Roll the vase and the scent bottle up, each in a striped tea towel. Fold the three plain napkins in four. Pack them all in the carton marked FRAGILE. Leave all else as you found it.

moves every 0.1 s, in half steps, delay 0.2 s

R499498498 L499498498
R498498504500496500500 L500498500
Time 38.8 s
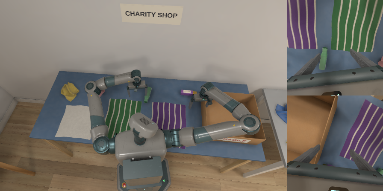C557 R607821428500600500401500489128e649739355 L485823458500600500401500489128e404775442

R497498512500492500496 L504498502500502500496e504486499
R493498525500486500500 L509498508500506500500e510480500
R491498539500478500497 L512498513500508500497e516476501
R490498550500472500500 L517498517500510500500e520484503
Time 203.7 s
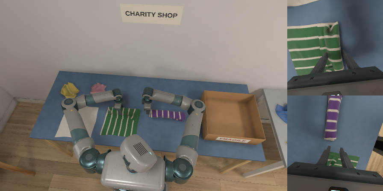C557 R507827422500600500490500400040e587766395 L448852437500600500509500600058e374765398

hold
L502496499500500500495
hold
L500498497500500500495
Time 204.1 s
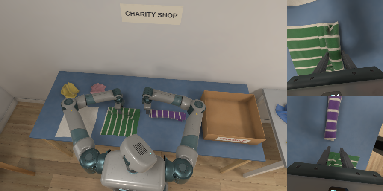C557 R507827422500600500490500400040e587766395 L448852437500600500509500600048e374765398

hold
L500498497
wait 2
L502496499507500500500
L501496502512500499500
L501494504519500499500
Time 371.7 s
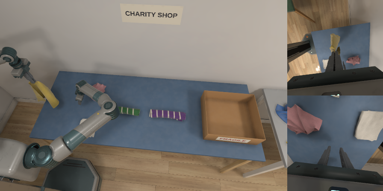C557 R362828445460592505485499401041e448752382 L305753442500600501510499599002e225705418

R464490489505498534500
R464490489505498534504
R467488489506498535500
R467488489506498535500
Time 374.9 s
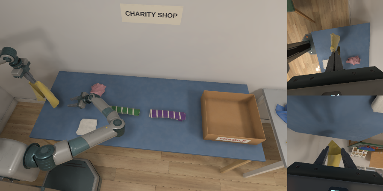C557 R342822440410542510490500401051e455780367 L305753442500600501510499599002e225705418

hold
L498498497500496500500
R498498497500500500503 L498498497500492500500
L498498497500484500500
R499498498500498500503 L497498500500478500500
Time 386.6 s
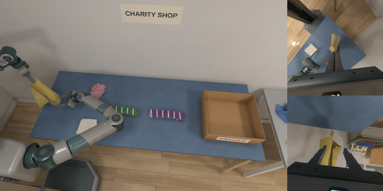C557 R328804432410542509490500400072e455769372 L305752442500600500429500570002e225698414

R498496497500500500497
hold
R499498498
hold
hold
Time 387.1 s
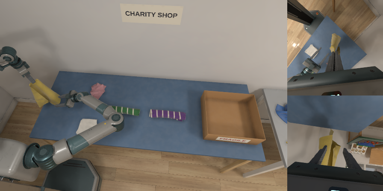C557 R328803431410542509490500400069e455769372 L305752442500600500430500571002e225698415

hold
hold
hold
hold
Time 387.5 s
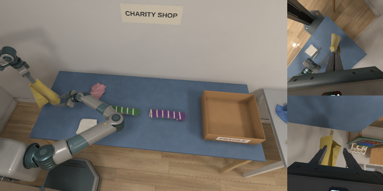C557 R328803431410542509490500400069e455769372 L305752442500600500430500571002e225698415

hold
hold
hold
hold
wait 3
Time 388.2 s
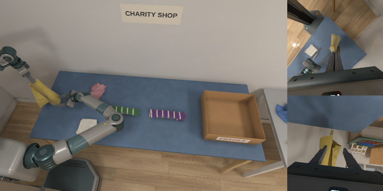C557 R328803431410542509490500400069e455769372 L305752442500600500430500571002e225698415

hold
hold
hold
hold
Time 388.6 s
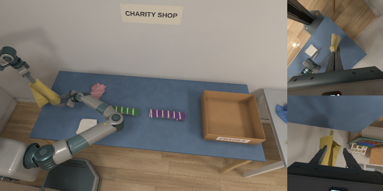C557 R328803431410542509490500400069e455769372 L305752442500600500430500571002e225698415

hold
hold
hold
hold
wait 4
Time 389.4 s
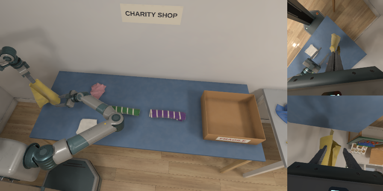C557 R328803431410542509490500400069e455769372 L305752442500600500430500571002e225698415

R498498497502500499497
R494496495
R488494491500504500493
R482494486500508500500
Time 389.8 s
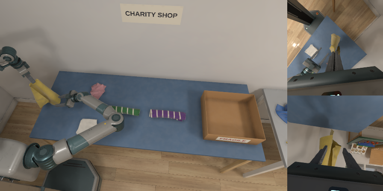C557 R328803431410542509490500400066e455769372 L305752442500600500430500571002e225698415

R477494482499510498491
R470494483500512497500e498462514
R465492486502514499500e493456520
R463494490502512499500e489452526 L497498500
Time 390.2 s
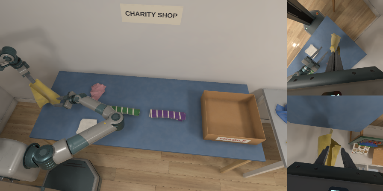C557 R325803429410543513486500401050e455767372 L305752442500600500430500571002e225698415

R464496495500512500497
R463498497500510500500e476456535
R465498496500508500500e477468532
R471498494500506500500 L498498497
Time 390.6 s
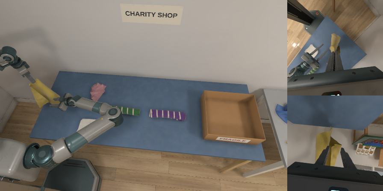C557 R318802428412543521477500403047e452756378 L305752442500600500430500571002e225698415

R478498494
R486498495500504500500e491496512
Re493498508 Le501500502
R495498496
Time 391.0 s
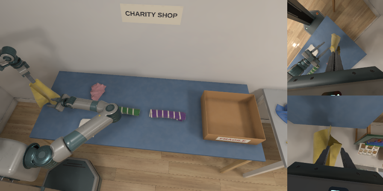C557 R314802428413543524474500403047e450753381 L305752442500600500430500571002e225699415

hold
hold
hold
hold
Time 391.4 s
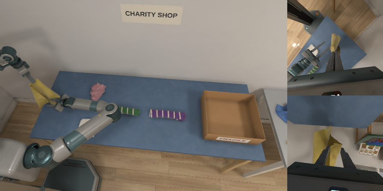C557 R314802428413543524473500404047e449753381 L305752442500600500430500571002e225698415

R494500499
R491500502
R488502504
R485504506
R480506507
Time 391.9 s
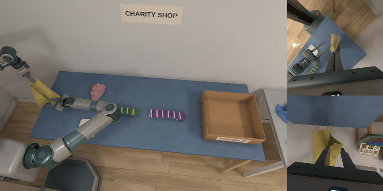C557 R313802428413543524473500404047e449754382 L305752442500600500430500571002e225698415

R479506508
R478506507
R479506505
R478506504
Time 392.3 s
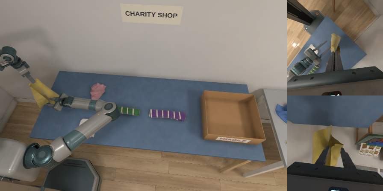C557 R310804430413543524473500404047e446756385 L305752442500600500430500571002e225698415

R477506502
R476506501
R477506502
R477506502
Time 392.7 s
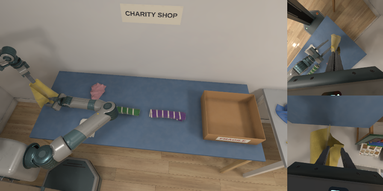C557 R307805431413543524473500404047e444759387 L305752442500600500430500571002e225698415

R477506502
R477504502
R478504501
R483502500
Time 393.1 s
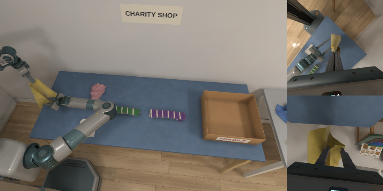C557 R302806432413543524473500404047e440763390 L305752442500600500430500571002e225698415

R487500500
R492500499500500500497
hold
hold
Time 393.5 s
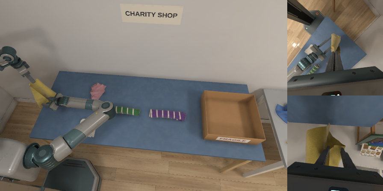C557 R300807433413543524473500404047e438765391 L305752442500600500430500571002e225698415

hold
hold
hold
hold
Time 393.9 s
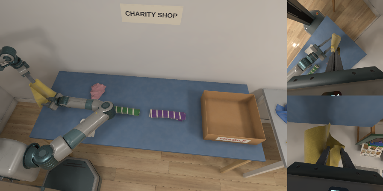C557 R300807433413543524473500404044e438765391 L305752442500600500430500571002e225698415

R499498496500500500503
R499498496500500500503
hold
R499500496500500500497
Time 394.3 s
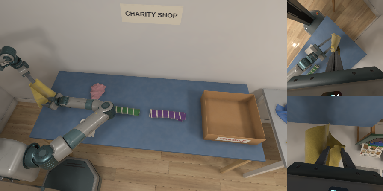C557 R300807433413543524473500404047e438765391 L305752442500600500430500571002e225698415

hold
hold
hold
hold
hold
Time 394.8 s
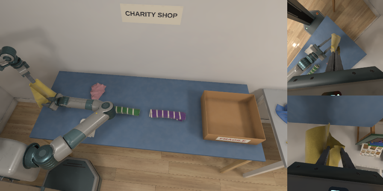C557 R300807433413543524473500404044e439765391 L305752442500600500430500571002e225698415

R498498497500500500503
R498498497500500500503
R498498497500500500497
hold
hold
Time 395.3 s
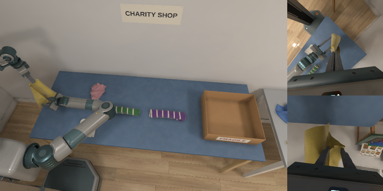C557 R300807433413543524473500404045e439765391 L305752442500600500430500571002e225698415

hold
R498498497
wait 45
R498498497500500500493
R495498496
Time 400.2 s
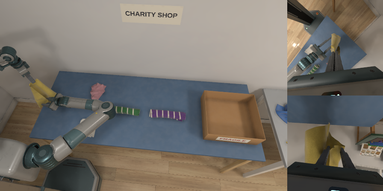C557 R300807433413543524473500404044e438765391 L305752442500600500430500571002e225698415

R494498495503500500490
hold
R495498494500500500492
R495498494
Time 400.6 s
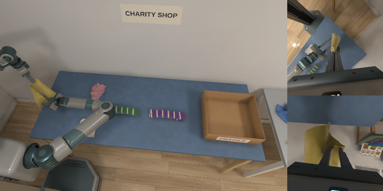C557 R299807432413542524474500404032e438766391 L305752442500600500430500571002e225698415

R495498494500500500490
R497498492500500500490
R497498492500500500493
hold
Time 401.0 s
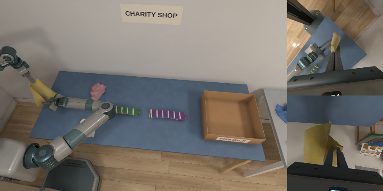C557 R299807432413542524474500404014e438767391 L305752442500600500430500571002e225698415

R497500492
hold
hold
hold
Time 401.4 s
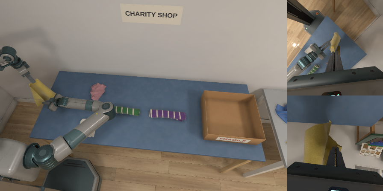C557 R299807431413542524473500404004e438768391 L305752442500600500430500571002e225698415

R498498497500500500495
hold
R499498496
hold
hold
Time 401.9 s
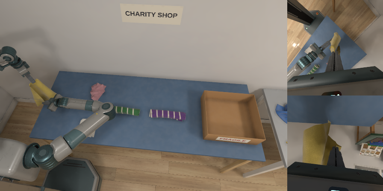C557 R299807431413542524473500404002e438768391 L305752442500600500430500571002e225698415

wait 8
R508496497500500497500 L498498497
R518492494499498496500 L494496495
R534484492500496493500 L491496492500502500500
R546478491497494490500 L487494490502504499500
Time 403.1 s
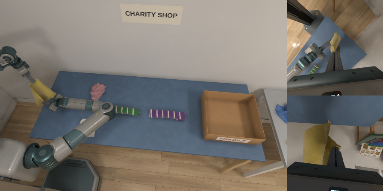C557 R300807431413543524474500404002e439766390 L305752442500600500430500571002e225698414

R554472490498492487500 L486494488
R557468490497492485500 L483492487500504500500
R556464488497492482500 L480494487500504500500
R554462485496490481500 L479494485500506500500
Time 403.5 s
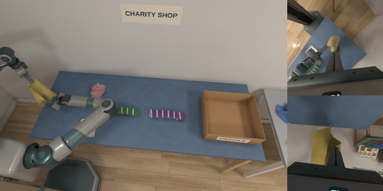C557 R310802430415549520478501403002e444749387 L302751440500600500431500573002e222698414

R553458484496490478500 L477494485
R551456485495490476500e516458478 L474492485500504500500
R550452483497490475500e507450482 L473494483500504500500
R547450483495490474500 L471494481500506500500
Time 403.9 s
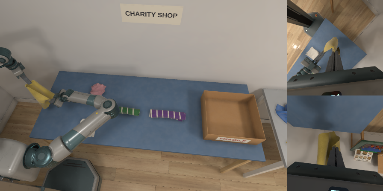C557 R320795428422560514483501401002e448741382 L299750438501600500434500575002e218698412

R544448482495490474500 L470496480
R540446483495492474500 L472494479498504501500
R537444483496494471500 L473496477
R534444482496496468500 L477496475
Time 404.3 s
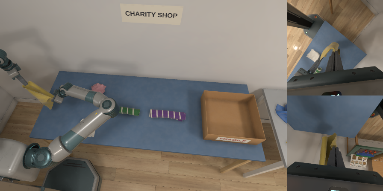C557 R328787425430571509488501401002e449733379 L294750435501600501436500576002e214698411

R533442481496498468500e474424499 L478496474
R532440479496500468500 L479494471
R529438479496500468500 L479494471
R526438478496500468500 L480496470
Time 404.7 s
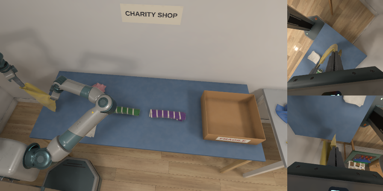C557 R335776422447584506490501400002e446718377 L290749431501600500436500577002e209698409

R522438479496500468500 L480496470
R519436479497500470500e456428498 L480496470
R515436477496500471500e455430496 L483494470e485494486
R515436477497500472500e455434496 L485496469
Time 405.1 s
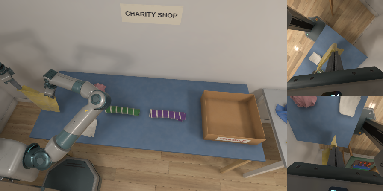C557 R339766419462592504490500400002e441708377 L288749426501600500436500577002e206698407

R513436478498500474500e456440498 L487496472
R513440480498500477500e458448496 L488496474
R511452484497500480500e463458497 L490496480
R510466490498500484500 L491498484500502503500
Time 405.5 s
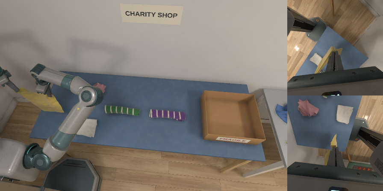C557 R341753414479598503490501400002e431693376 L286748421501600500436501577002e203697405

R508480494 L490500490
hold
hold
hold
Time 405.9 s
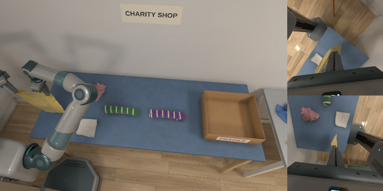C557 R341748413486599502490501400002e427688375 L286748419502600500436502577003e202696404

hold
hold
hold
hold
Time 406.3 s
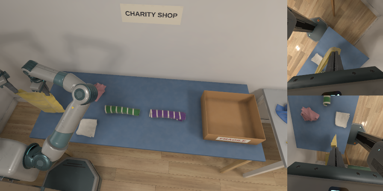C557 R341748413486599502490500400002e427688375 L286748419502600500436502577003e202696404

hold
hold
hold
hold
